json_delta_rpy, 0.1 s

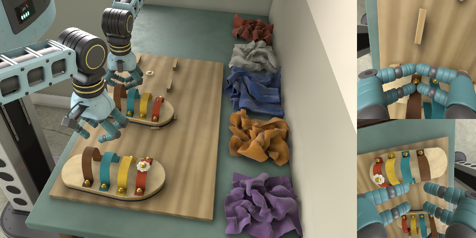R 344 -239 140, 0 -1 -100, -98 18 0, 20, tips 19 -18 109, 19 18 109, -19 18 109, -19 -18 109. L 315 59 48, 0 0 -100, 99 15 0, 0, tips 18 6 109, 19 -7 108, -19 -8 110, -19 8 109. Base. Camera 569 -697 663, -7 72 -69, 99 14 4

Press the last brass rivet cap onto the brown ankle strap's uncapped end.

{"left": {"position": {"x": 0.8, "y": -2.7, "z": -2.3}}}
